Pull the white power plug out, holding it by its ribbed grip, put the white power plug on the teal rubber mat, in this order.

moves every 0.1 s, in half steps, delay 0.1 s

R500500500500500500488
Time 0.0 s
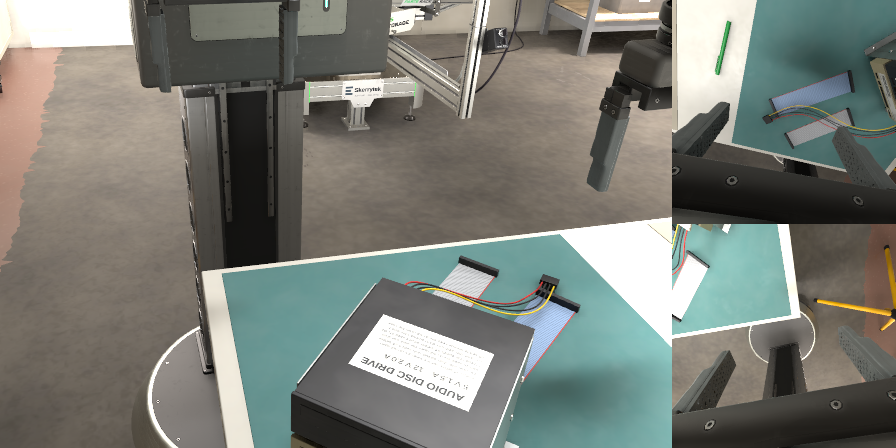C532 R476557404500600500405500469110e417458407 L579570387500600500405500469110e595487446

R509504495500504500500
R524512486500512500475
R546524472500520500500
R566536458500530500487
R580544450500536500500
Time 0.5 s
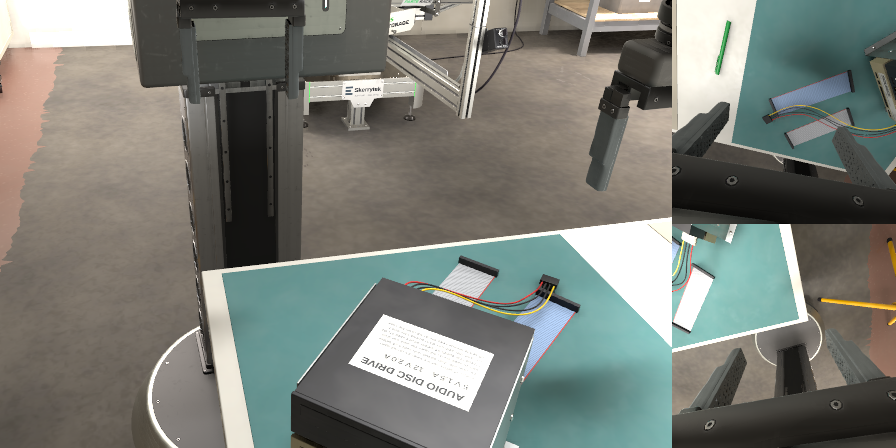C532 R483561399500600500402500481073e426462403 L579570387500600500405500469110e595487446

R587548446500540500488
R589550447499540498500
R588552445499542498487
R587554446497542499500
R587556446497542499500
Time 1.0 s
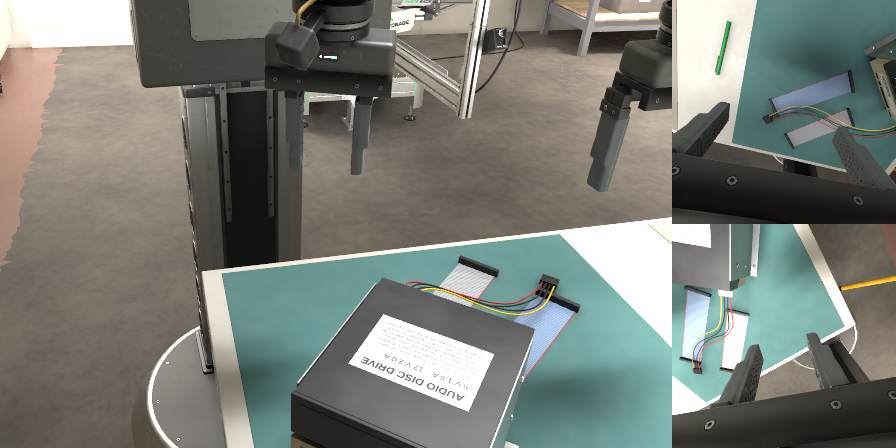C532 R505574386500600501401499516048e448477397 L579570387500600500405500469110e595487446

R580560450499540498500
R572560457499536498500
R555552467499530498500
R536540478497520499500e535550494
R516524488497512499500e516534491
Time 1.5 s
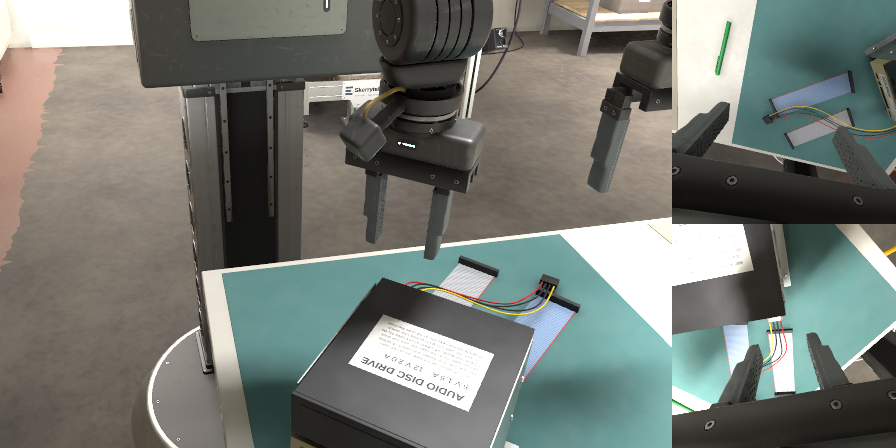C532 R521587376500600501410499543048e464493395 L580570387500600500405500469110e595487446

hold
hold
hold
hold
R497510495500500500497
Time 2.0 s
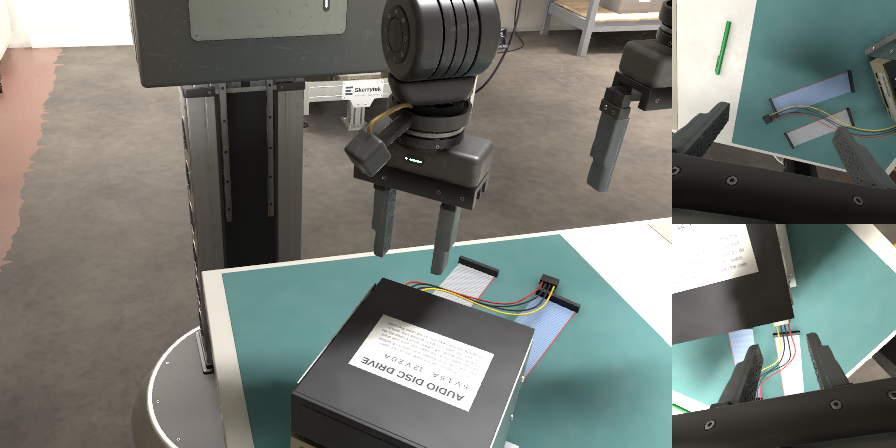C532 R522589376500600500411500545048e465495394 L579570387500600500405500469110e595487446

R494522490500500500493
R494534490
R496538493500500500497
R498538497
R499532498500500500496e499530487
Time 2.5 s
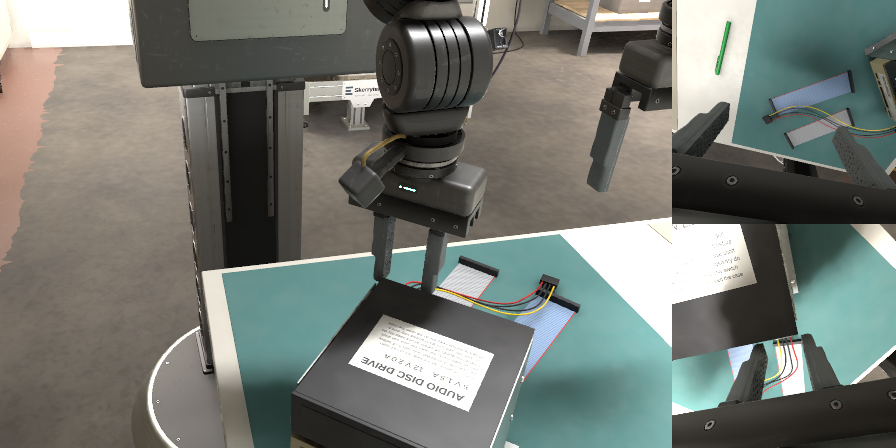C532 R521596374500600500411500545038e465499392 L579570387500600500405500469110e595487446

R500524500e499524489
R498518501
hold
hold
R500500500
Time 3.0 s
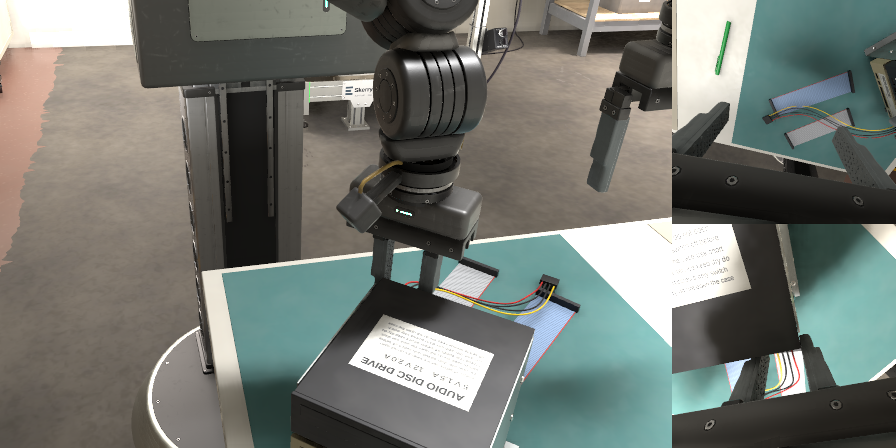C532 R521600374500600500411500545034e466504390 L579570387500600500405500469110e595487446

R500500500500500500467
hold
hold
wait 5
R502500503
R505500509
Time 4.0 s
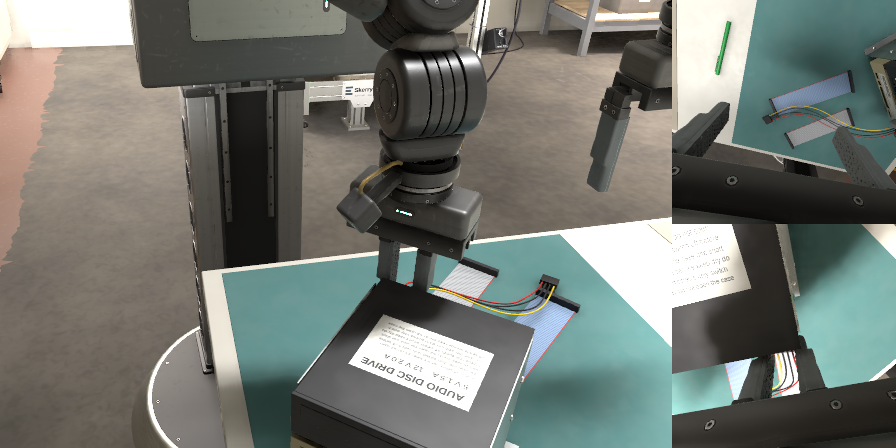C532 R521601374500600500411500545022e466504391 L579570387500600500405500469110e595487446

R508500514
R509498520
R513498527
R516498532
R518498536
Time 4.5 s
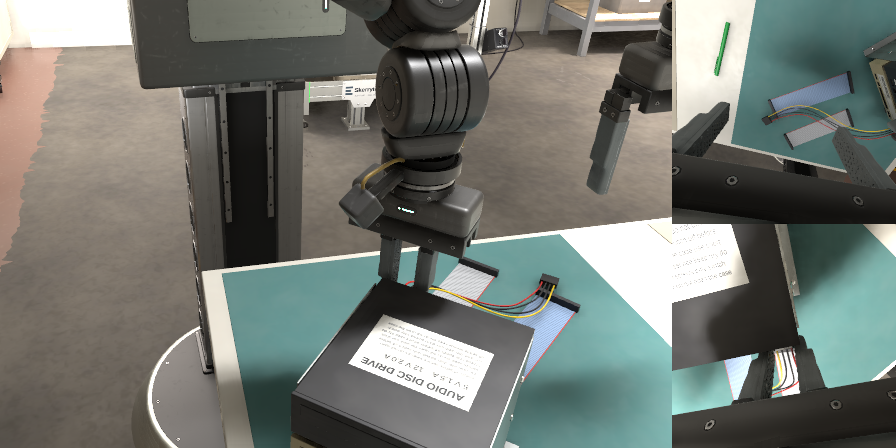C532 R523601377499600500411500545022e467503392 L579570386500600500405500469110e595487446

R512498525
R506500510
R501502502
hold
hold
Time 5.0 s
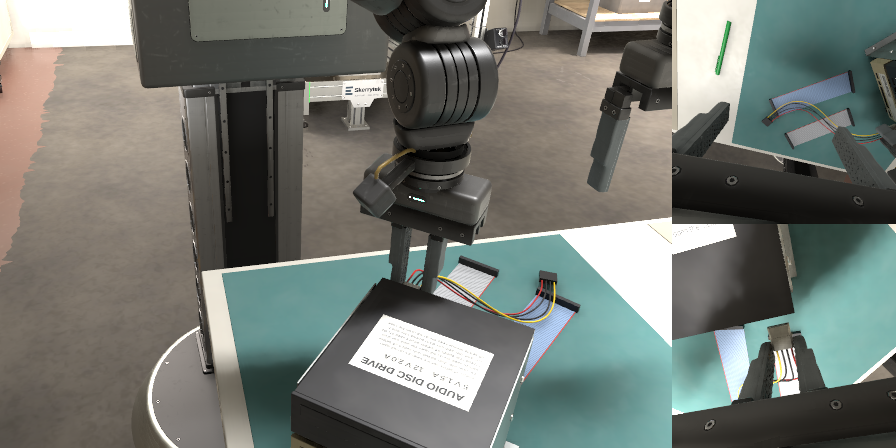C532 R524601380500600500411500545022e468504392 L579570387500600500405500469110e595487446

hold
hold
R488502511500504500500
R477504524500510500500
R462510542500516500500
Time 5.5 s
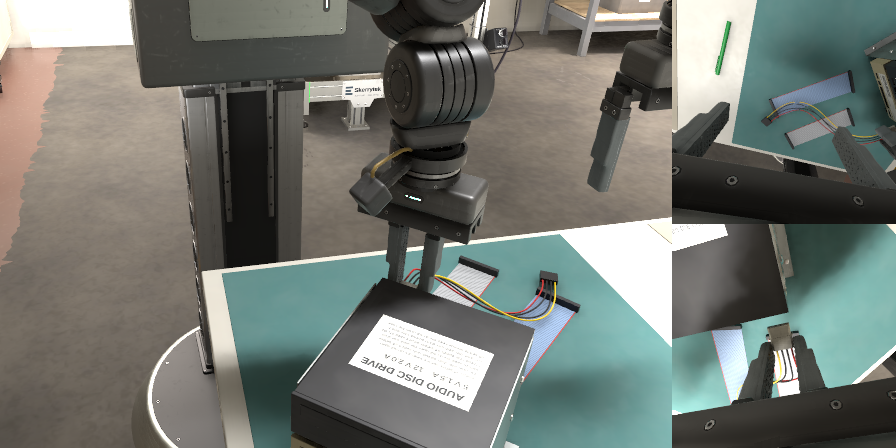C532 R523601382500600500412500547022e468503392 L580570387500600500405500469110e595487446

R453518552500520500500
R451536555502522499500
R458552547502522499500
R472562532500522500500
R489560513500518500500
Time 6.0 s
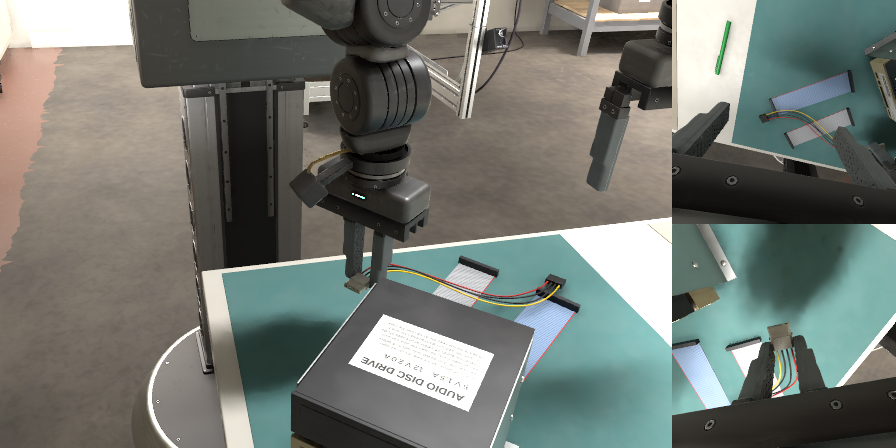C532 R512611394500600500423500563022e460508385 L579570387500600500405500469110e595487446

R498556504500510500500
R500550500500504500500
R500538500
R500532500
R500522500
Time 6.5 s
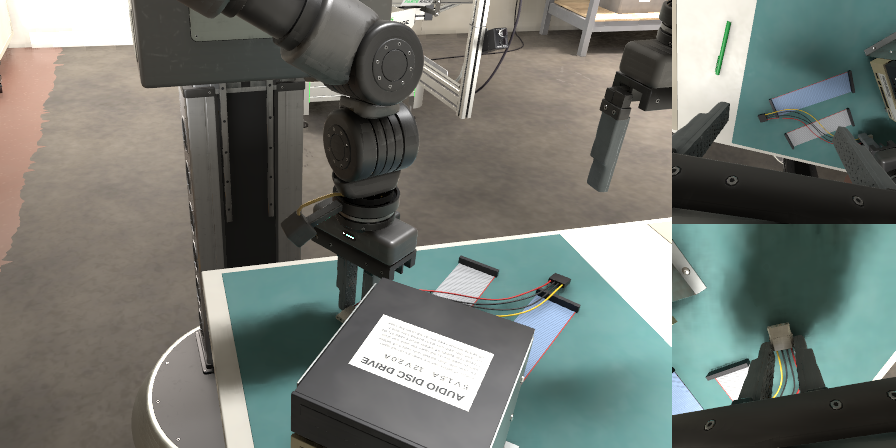C532 R512622394500600500426500567022e462516384 L579570387500600500405500469110e595487446

R500516500
R500508500
hold
hold
R500500500500500500526
hold
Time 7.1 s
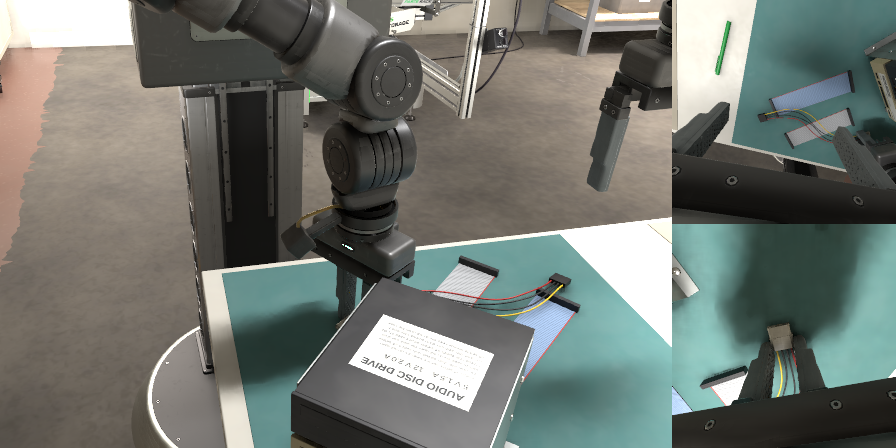C532 R512624394500600500426500567022e462519384 L579570387500600500405500469110e595487446

hold
hold
hold
hold
R500490500
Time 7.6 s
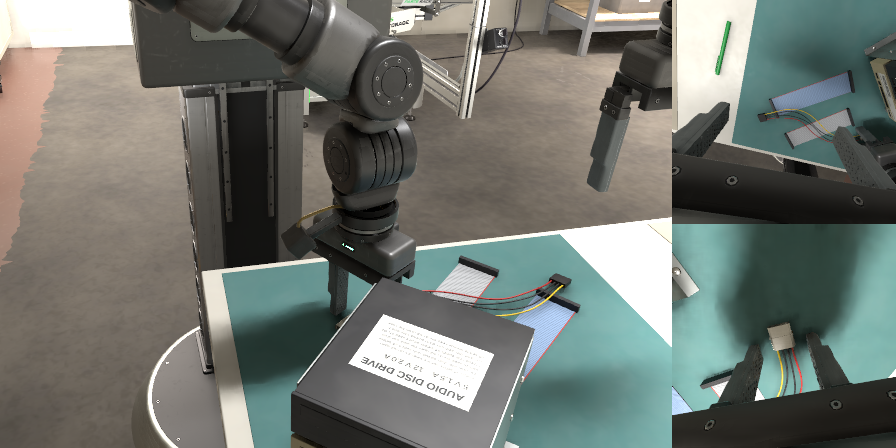C532 R512624394500600500426500567048e462519384 L579570387500600500405500469110e595487446

R500472500
R500450500
R498432501
R498420501
R500410500
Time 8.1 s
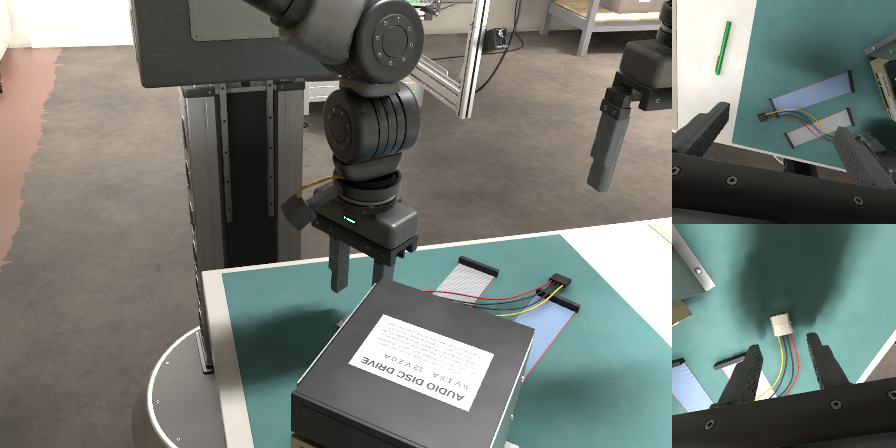C532 R512614394500600500426500567048e461513384 L579570387500600500405500469110e595487446

R500410500
R500410500e483430519
R500420500
R501442502
R500466500
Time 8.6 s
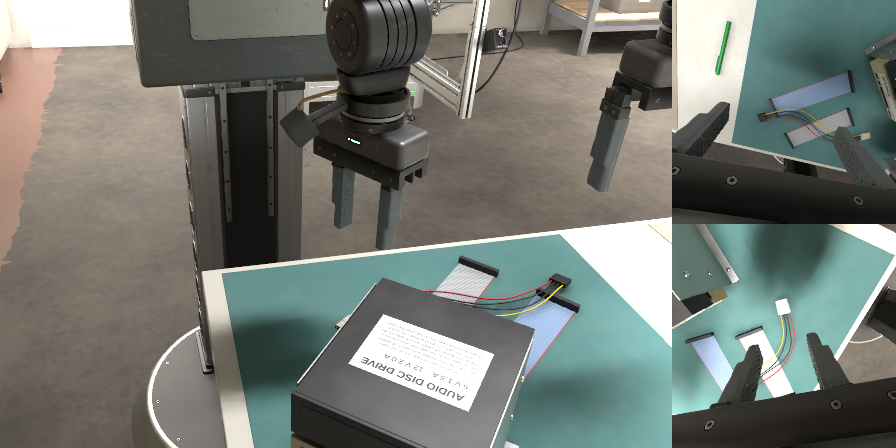C532 R512592394500600500426501567048e456496388 L579570387500600500405500469110e595487446

hold
hold
hold
hold
hold
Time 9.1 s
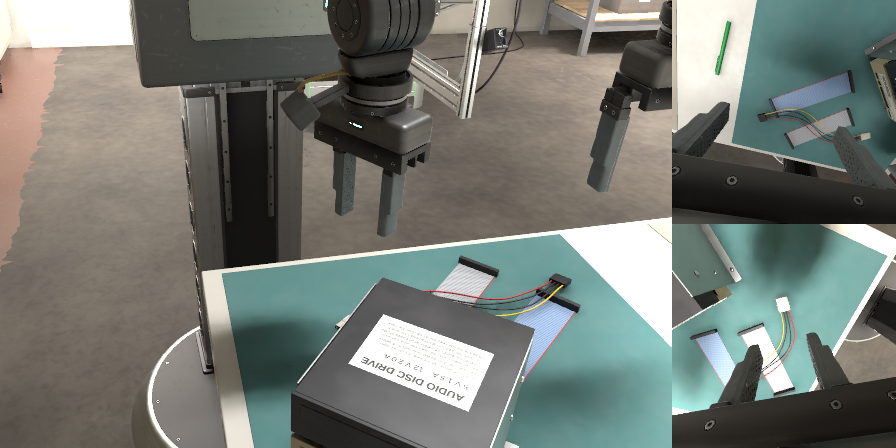C532 R512590394500600500426500567048e455493389 L579570387500600500405500469110e595487446

hold
hold
hold
hold
hold
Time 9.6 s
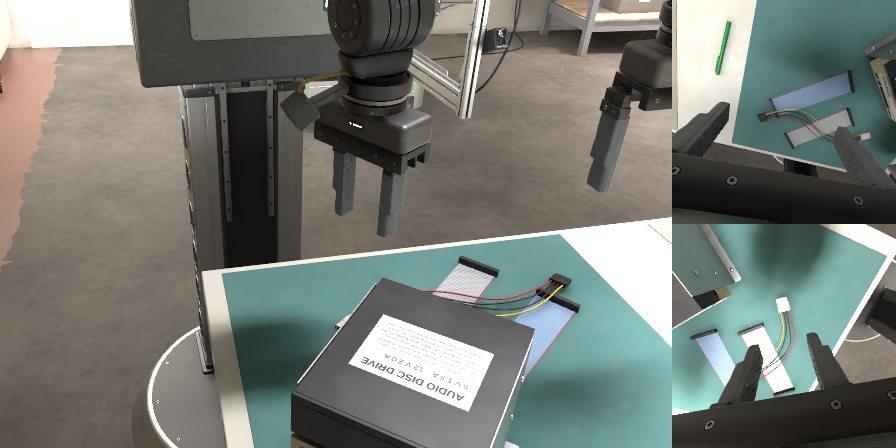C532 R512590394500600500426500567048e455493389 L579570387500600500405500469110e595487446

done
